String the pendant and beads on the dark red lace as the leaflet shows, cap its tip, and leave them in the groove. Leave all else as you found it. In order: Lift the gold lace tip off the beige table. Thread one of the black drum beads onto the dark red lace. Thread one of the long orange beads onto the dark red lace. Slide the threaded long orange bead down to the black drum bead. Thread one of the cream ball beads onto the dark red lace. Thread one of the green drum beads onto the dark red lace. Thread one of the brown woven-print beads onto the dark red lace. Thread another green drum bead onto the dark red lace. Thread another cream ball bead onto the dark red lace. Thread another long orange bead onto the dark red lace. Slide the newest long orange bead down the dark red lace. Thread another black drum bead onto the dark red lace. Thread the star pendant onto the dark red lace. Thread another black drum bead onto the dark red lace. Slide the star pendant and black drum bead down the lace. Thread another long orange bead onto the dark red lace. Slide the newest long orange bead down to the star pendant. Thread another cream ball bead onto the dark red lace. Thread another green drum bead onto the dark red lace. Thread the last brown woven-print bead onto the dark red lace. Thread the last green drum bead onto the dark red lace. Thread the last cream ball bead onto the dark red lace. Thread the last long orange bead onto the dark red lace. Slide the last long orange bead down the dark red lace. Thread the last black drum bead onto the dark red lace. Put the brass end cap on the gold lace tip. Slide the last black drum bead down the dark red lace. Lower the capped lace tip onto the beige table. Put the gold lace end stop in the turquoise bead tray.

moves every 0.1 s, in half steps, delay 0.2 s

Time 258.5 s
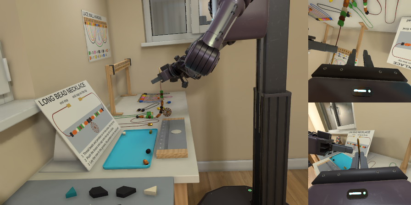C514 R504546580422500437437502578004e620500643 L494551562429543556446518418021e538516445

R506486497 L447564435484474455500
L450564439486476455500e536544541
L450564437485476453500e531548567
L449562435485474453500
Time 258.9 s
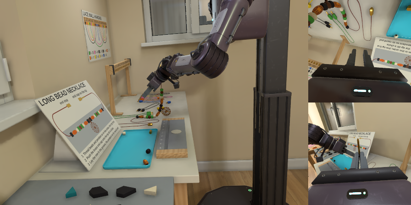C514 R505543580422500437437501578004e621498644 L482566548439571536471522407021e544519443

R504498498 L452562436485474453500
R504498498 L454560438486476455500
L456554442486478457500
L463548449486478461500
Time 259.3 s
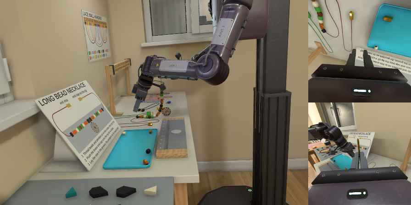C514 R505543580422500437437501578004e621498645 L470580534463591517498517402021e548527461

L470538459489482469500
L479526468492488479500
L486518475494490484500
L488512481495492488500
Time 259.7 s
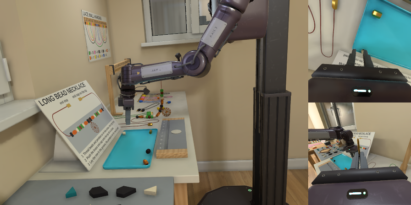C514 R505543580422500437437502578004e621498645 L461592524490599504517506402021e537522477

L493506489497496494500
hold
L502498496500500500500
L504498496
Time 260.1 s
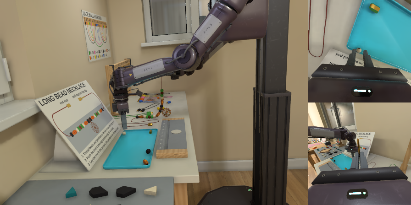C514 R505543580422500437437501578004e621498645 L458595520500600500523500403021e530517480

hold
hold
hold
L502502498500504500500
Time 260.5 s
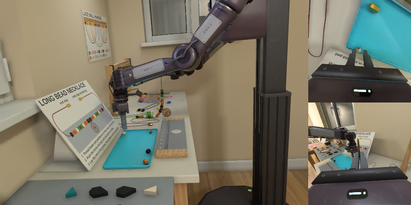C514 R505543580422500437437501578004e621498645 L458595520500600500523500403021e530517480

L502506500500508500500
L500510500500512500500
L500514500500516500500
L502520500500514500500
